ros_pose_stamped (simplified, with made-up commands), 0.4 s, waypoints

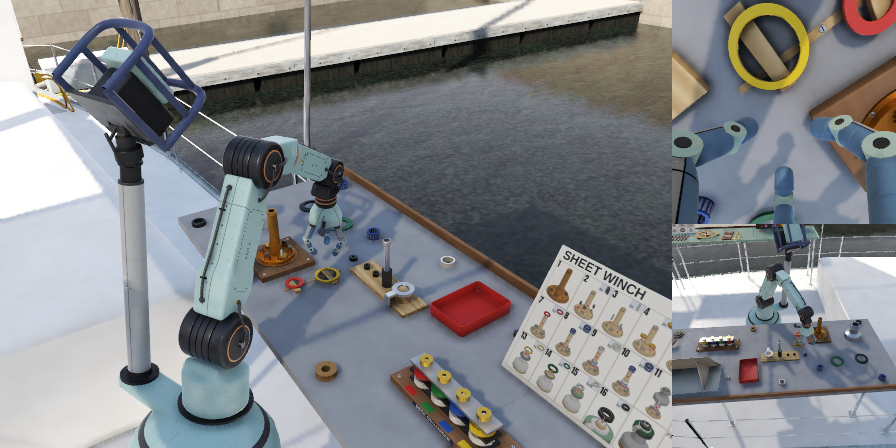R 468 112 59, 3 10 -99, -4 99 10, 51, tips 0 -33 147, 29 17 146, -29 17 147. Base. Camera -633 -838 941, 67 56 -49, 61 -79 -5
pose: {position: {x: 0.4681, y: 0.1121, z: 0.0593}, orientation: {x: -0.019, y: 0.998, z: 0.052, w: 0.016}}
gripper: {position: 0.0508}
thumb: {thumb_x: 0.0000, thumb_y: -0.0333, thumb_z: 0.1468}
index: {index_x: 0.0287, index_y: 0.0167, index_z: 0.1464}
middle: {middle_x: -0.0291, middle_y: 0.0169, middle_z: 0.1469}
base: {forward: 0.0000, left: 0.0000, turn_left: 0.000}

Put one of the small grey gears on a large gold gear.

pose: {position: {x: 0.5288, y: 0.0604, z: 0.0380}, orientation: {x: -0.154, y: 0.988, z: 0.001, w: 0.002}}
gripper: {position: 0.0506}
thumb: {thumb_x: 0.0000, thumb_y: -0.0332, thumb_z: 0.1468}
index: {index_x: 0.0287, index_y: 0.0169, index_z: 0.1464}
middle: {middle_x: -0.0292, middle_y: 0.0170, middle_z: 0.1469}
base: {forward: 0.0001, left: -0.0001, turn_left: 0.000}
